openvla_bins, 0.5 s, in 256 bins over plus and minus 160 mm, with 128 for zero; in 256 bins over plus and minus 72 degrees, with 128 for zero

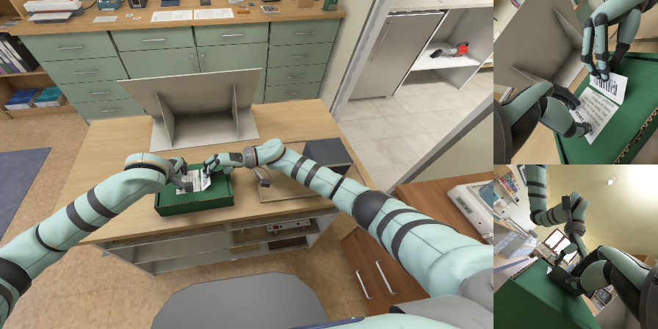R -112 30 607, -75 53 41, -65 -43 -63, 0, tips 13 34 104, 17 41 105, 4 43 104. L -190 44 613, -1 59 81, 0 81 -59, 36, tips 13 -15 104, 18 -63 105, 4 -63 105. Base. Head -8 50. Camera 1451, 1 -61 -79

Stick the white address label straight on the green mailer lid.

128 128 128 128 128 128 6 126 115 132 128 139 131 128 133 129 128 128 128 128 128 128 119 128 128 128 129 128 128 128 127 128 128 128 128 128 128
